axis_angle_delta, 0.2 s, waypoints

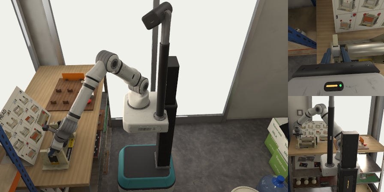R 535 459 131, 57 0 -82, 1 -100 1, 33. Base. Camera 84 1231 1099, -4 -78 -62, -100 4 1

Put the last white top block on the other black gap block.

position: 0.0 -0.3 2.6; rotation: 0.42 0.82 -0.38 0.1
base: 0.0 0.0 0.0
